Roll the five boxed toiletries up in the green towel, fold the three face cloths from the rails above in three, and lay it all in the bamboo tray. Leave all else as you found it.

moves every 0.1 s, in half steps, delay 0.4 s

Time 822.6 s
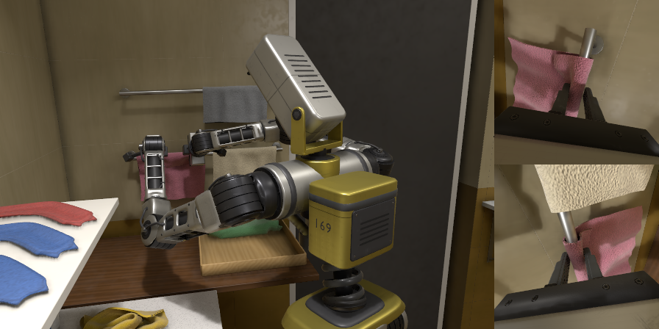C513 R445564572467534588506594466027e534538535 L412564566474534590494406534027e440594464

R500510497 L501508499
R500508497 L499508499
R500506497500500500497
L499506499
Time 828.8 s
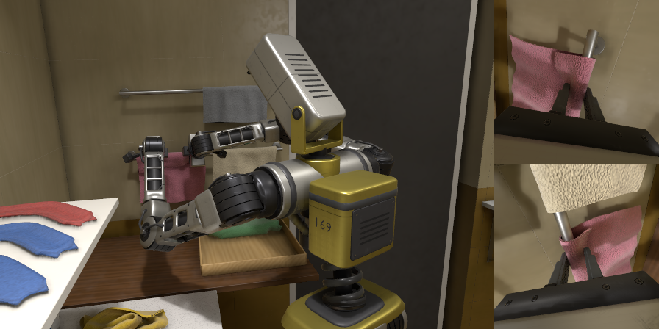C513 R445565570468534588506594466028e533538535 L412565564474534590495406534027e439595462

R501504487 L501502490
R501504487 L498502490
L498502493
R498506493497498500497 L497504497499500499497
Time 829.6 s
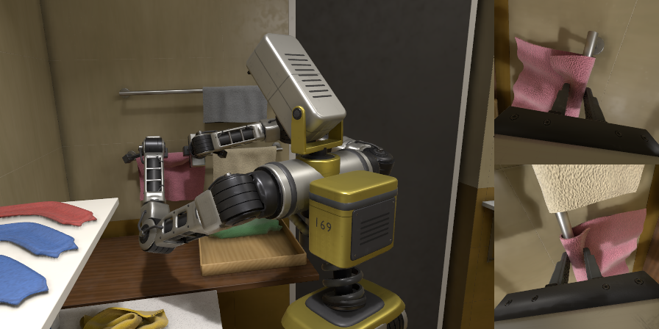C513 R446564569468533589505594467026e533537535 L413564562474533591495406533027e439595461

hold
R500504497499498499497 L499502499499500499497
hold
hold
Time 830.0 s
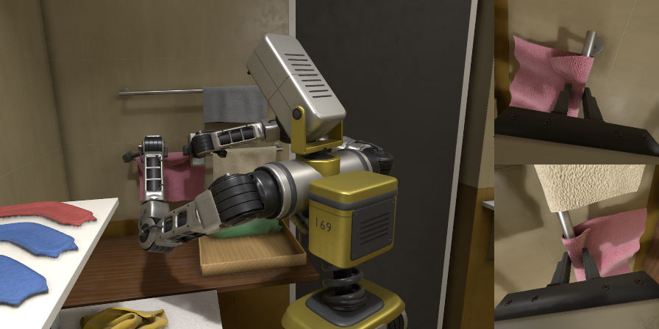C513 R446563569467533589505594467021e534537534 L413564563474534591494406533021e439595462

hold
hold
hold
hold
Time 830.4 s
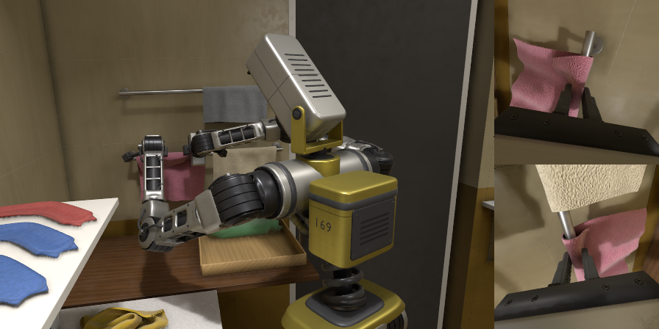C513 R446563569467533588506594467020e534537535 L412564563474534590494406534020e439594462

hold
hold
hold
hold
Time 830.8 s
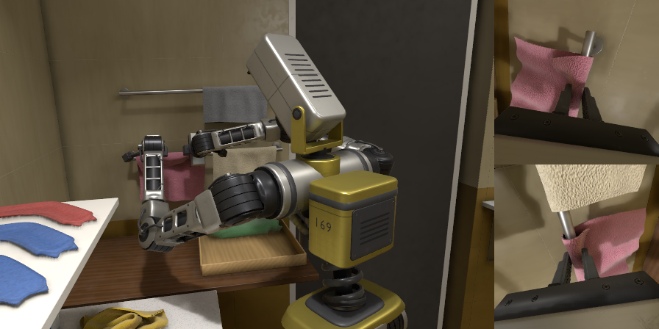C513 R446563569467533588506594467020e534537535 L412564563475534590494406534020e439594462

R499504499 L497500500
R499502499499500499507 L499498501500498500507
R499500499 L499496501
R497498500
L499496501
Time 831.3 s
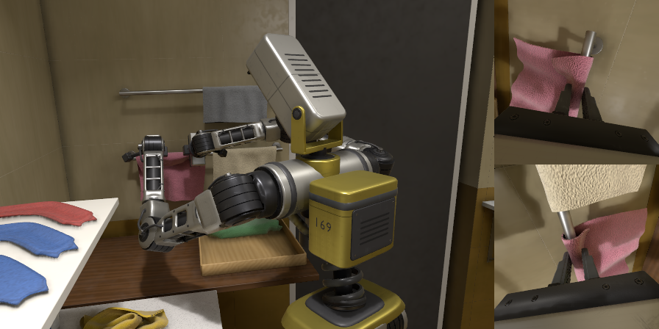C513 R446563569467533588506594467020e534537535 L412564563475534590494406534020e439594462

hold
R502500504 L502500504
R500502508 L500500506
R499502510 L499502507
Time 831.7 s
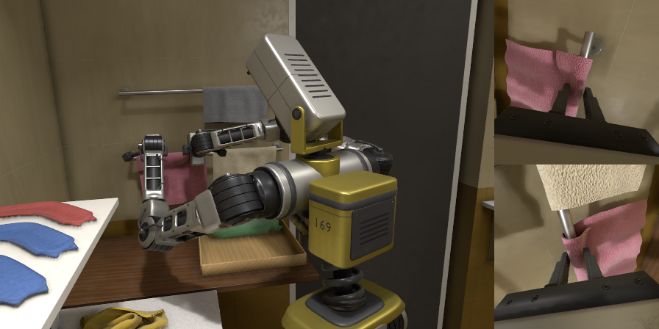C513 R445563569467534588506594466027e534537535 L412563563474534590494406534027e439594462

R498504509 L499502507
R498504509 L500502506
R499504507 L500502506
R500502506
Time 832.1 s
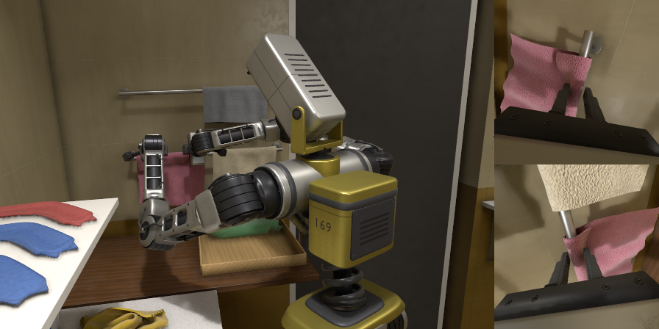C513 R445563570467534588506594466027e534537535 L412563564474534590494406534027e439594463

hold
hold
R500500500500500500497 L500500500500500500497
hold
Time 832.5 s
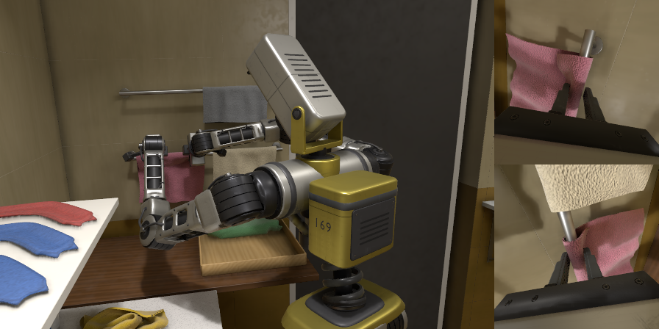C513 R445564571467534588506594466027e534538535 L412564565474534590494406534027e439594463

L499498501500502500497
R500500500500500500497
L500496500501500501497
R500498500500500500497
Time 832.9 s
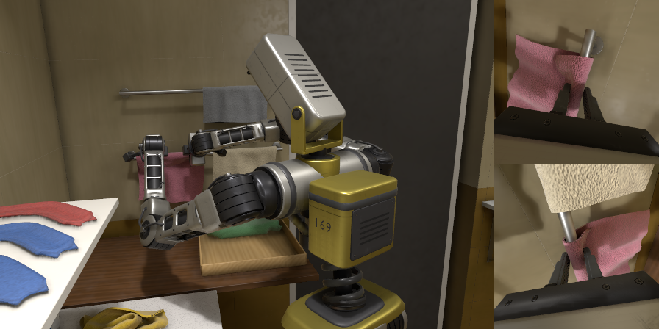C513 R445564571467534588506594466024e534538535 L412564565474534590494406534025e439594463

L500494503501500501497
hold
hold
hold
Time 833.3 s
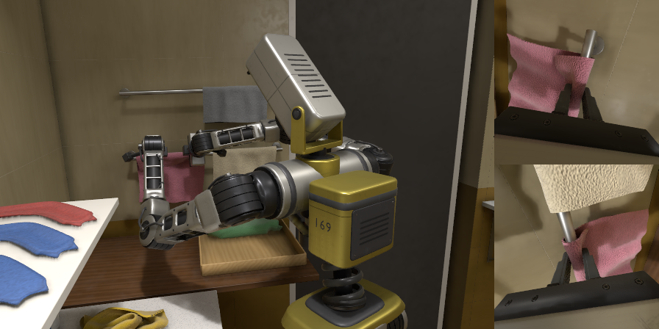C513 R445564571467534588507594466021e534538535 L412564565474535590494406534021e439593463

hold
R500500500 L500496500
L500498500
R500502500
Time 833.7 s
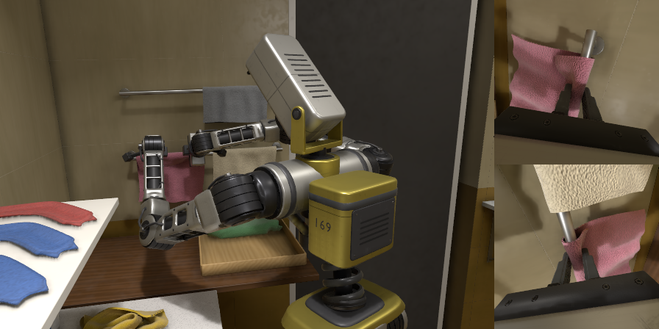C513 R445564571467534588507594466021e534538535 L412564565474535590494406535021e439593463

R500504500 L500500500
R501504499 L500502500
R501506499
R500508497 L501504499
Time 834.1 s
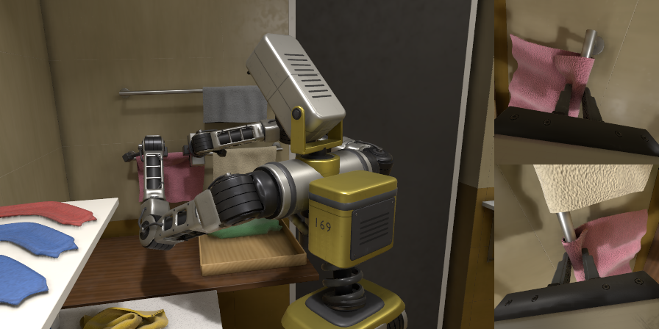C513 R445564571467534588507594466021e534538535 L412564565474535590495406534021e439594463

R500510497500500500506 L501506499500500500506
R500512497 L500508497
L500510497
R500508497
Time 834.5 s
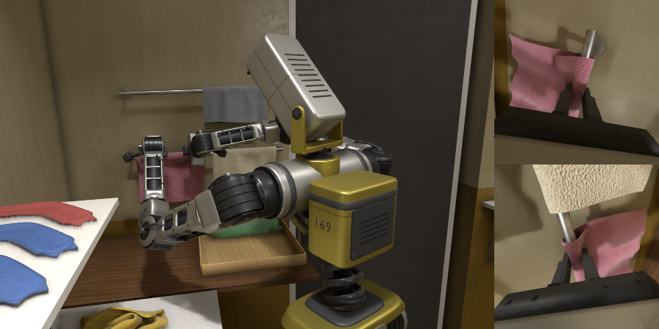C513 R445564571467534588506594466021e534538535 L412564565474534590495406534020e439594463

hold
R500506494 L500504497
R501504490e500490494 L500504494
R501502487e500490494 L501502493
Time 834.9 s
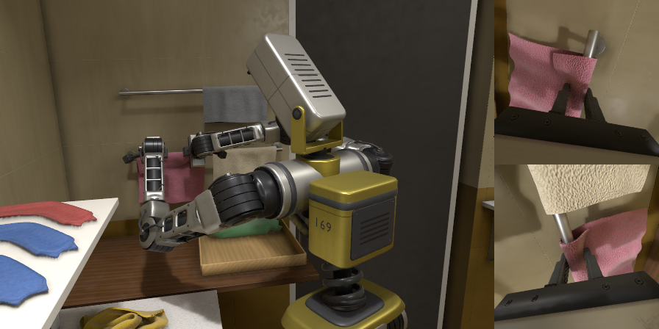C513 R445565571467533588506594467028e534538535 L412565564474533591495406533027e439595462

R501502484497500500500 L500502492
R501502487 L500502492
R500504489 L498504493
R500504492 L498504496
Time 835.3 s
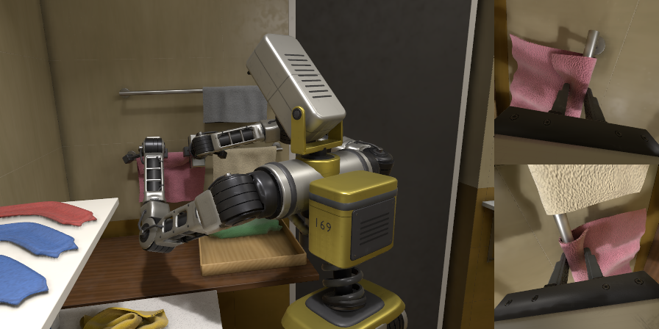C513 R445565570467533588506594467028e534538535 L412565564474533591495406533027e439595462

hold
hold
R500506494499500499497 L499504499499500499497
hold
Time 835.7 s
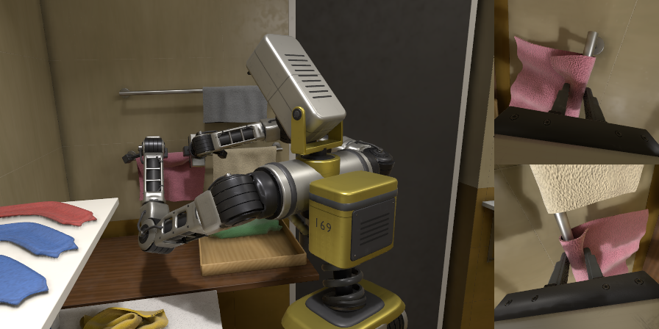C513 R446564569467533588505594467028e534537534 L412565562474533591495406533027e439595461

R498508493499500499497 L499506499499498499497
hold
R497508494497498497497 L499508499497500500497
hold
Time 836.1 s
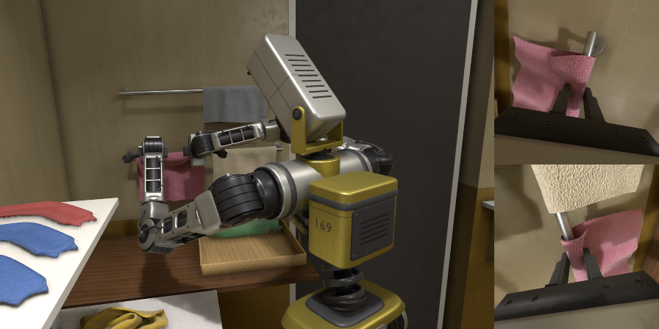C513 R446564569467533589505594467026e534537534 L412564562474533591495406533025e439595461

R498510493497498497497 L499510499496500499497
hold
L500510497497500500497
R498510493496500499500
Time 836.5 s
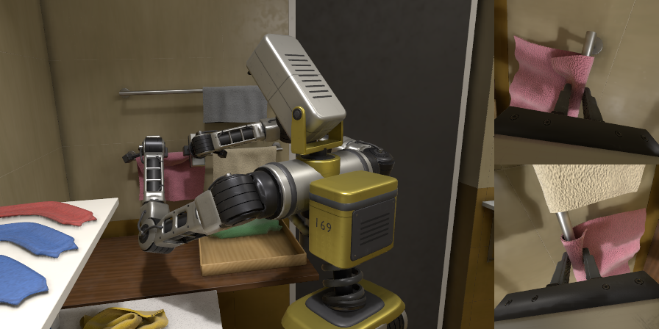C513 R446564569467533589505594467023e533537534 L412564562474533591495406533022e439595461

hold
R498510493496500499497 L499510499
R497508494 L499508499
R497508494497498497500
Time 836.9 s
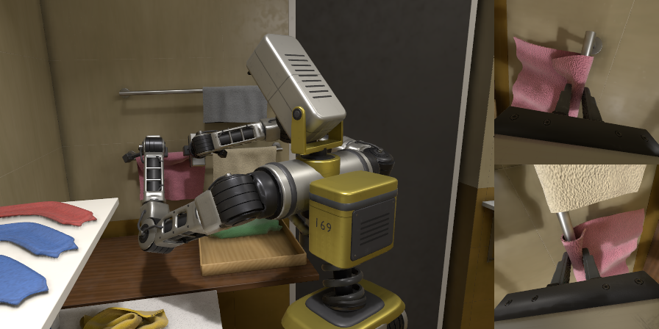C513 R446564569467533589505594467023e534536534 L413564562474532591495406532020e439595461

R498506496 L497506500
R498506496499498499497 L497504500497500497500
R498504496
hold
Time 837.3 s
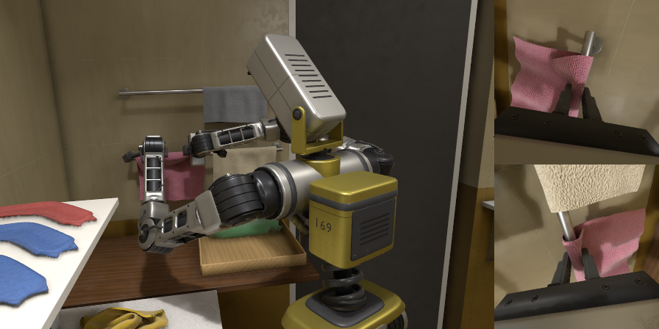C513 R446563569468533589505594467021e533537534 L413564562474533591495406533020e439595461

hold
R498502496 L499500501
R497500497497500500506 L499498501499500501507e505498507
R499498499 L497496503
R499494501 L497494503500500500500
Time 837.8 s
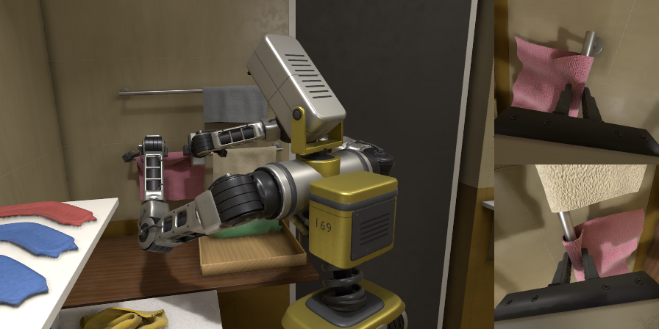C513 R446563569467533589506594467020e534536534 L412564563474534591494406533020e439595462

R502494504 L502494504
hold
R502500504 L502498504
R500502508 L500500506
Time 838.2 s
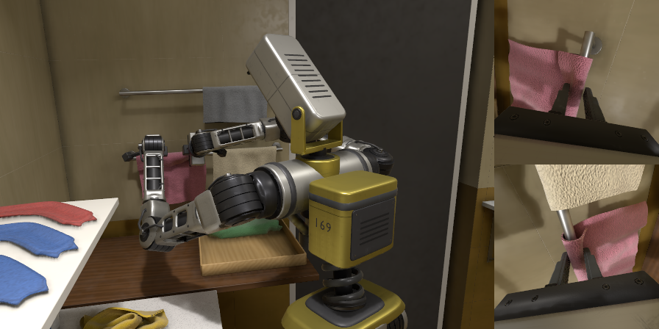C513 R445563568467534588506594466026e534536534 L412563563474534590495406534027e439594463

R499504510 L499500507
R498504511 L499500507
R498502509 L499500507
R498502509 L499500507
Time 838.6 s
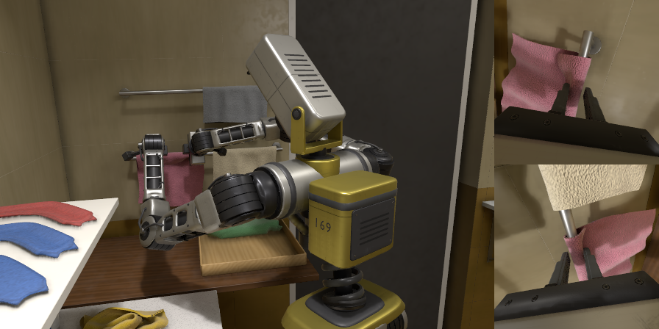C513 R445563569467534588506594466027e534536535 L412563563474534590494406534028e439594463

R498504509 L499502507
R499504510 L499502507
R499502507
hold
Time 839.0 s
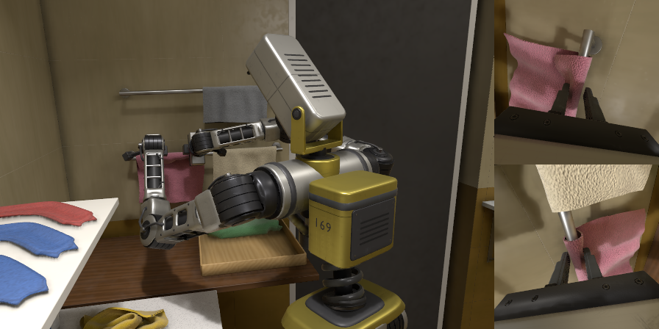C513 R445563571467534588506594466027e534537535 L412564565474534590494406534028e439593464

hold
hold
hold
hold
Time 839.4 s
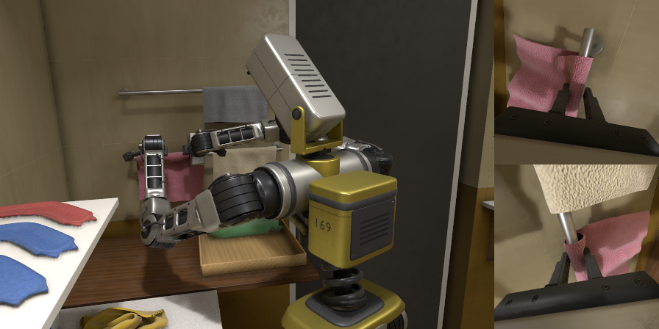C513 R445564573467534588506594466027e534538535 L412564566474534590495406534028e440593464

hold
hold
hold
hold
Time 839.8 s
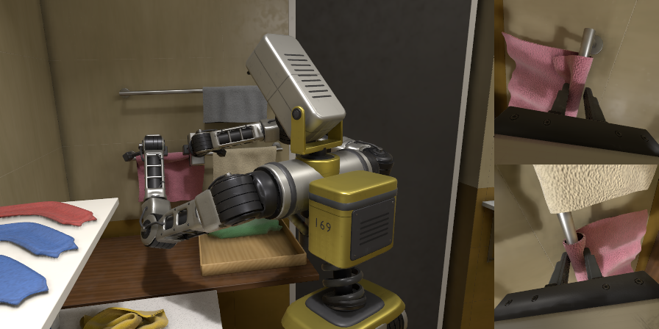C513 R445564573467534588506594466027e534538535 L412564566474534590495406534028e440593464

hold
hold
hold
hold
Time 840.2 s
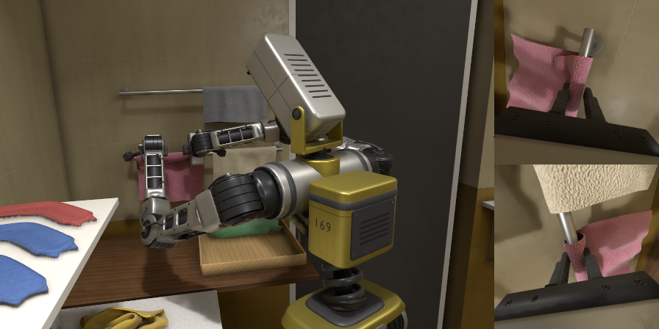C513 R445564573467534588506594466027e534538535 L412564566474534590495406534028e440593464

hold
hold
hold
hold
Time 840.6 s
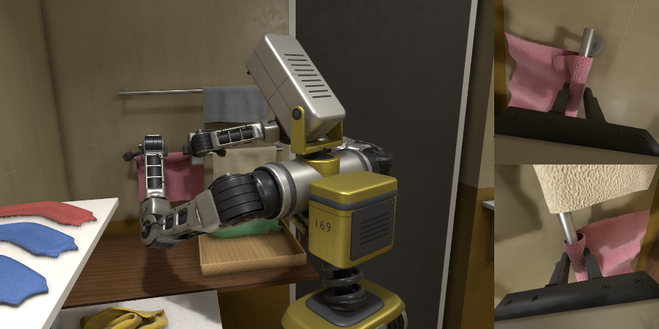C513 R445564573467534588506594466027e534538535 L412564566474534590495406534028e440593464

hold
hold
hold
hold
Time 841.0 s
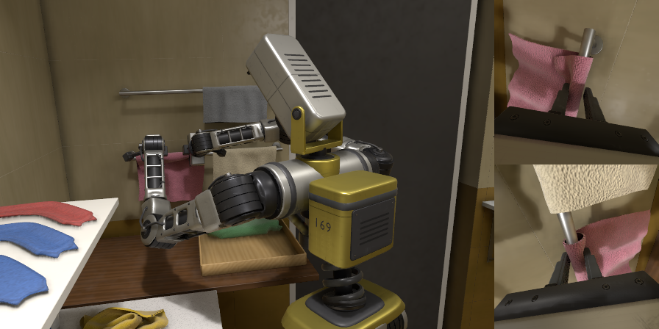C513 R445564573467534588506594466027e534538535 L412564566474534590495406534028e440593464

hold
hold
hold
hold
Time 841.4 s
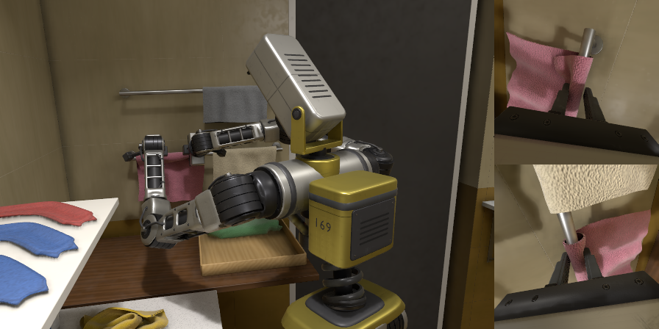C513 R445564573467534588506594466027e534538535 L412564566474534590495406534027e440593464

hold
hold
hold
hold
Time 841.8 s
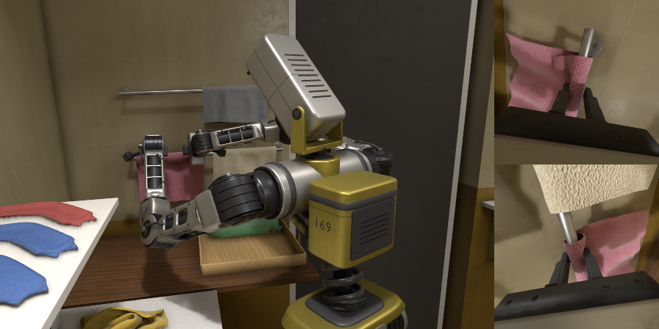C513 R445564573467534588506594466027e534538535 L412564566474534590495406534027e440593464

hold
hold
R500500500500500500497 L501498501500500500497
hold
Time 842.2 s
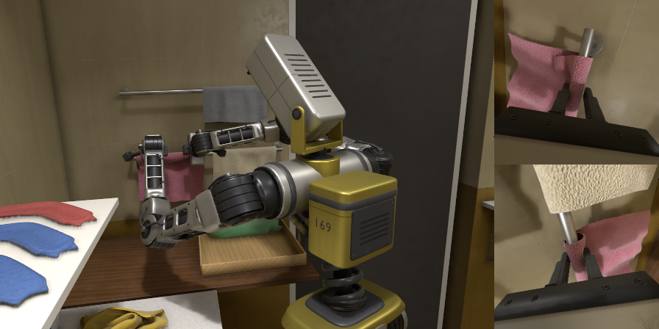C513 R445564573467534588506594466027e534538535 L412564566474534590495406534027e440593464

R500498500500500500497 L501496501500500500497
hold
R501496501500500500497 L500494503501500501497
hold
R501494501501500501497 L501494501503500500497
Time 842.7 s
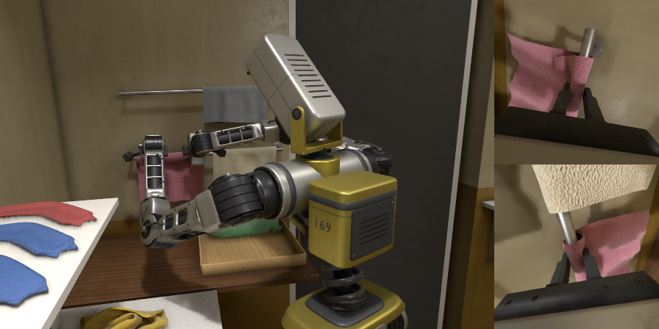C513 R445565573467535588506594465022e534538535 L412564566474535590494406535024e440593464

hold
hold
hold
R501496501
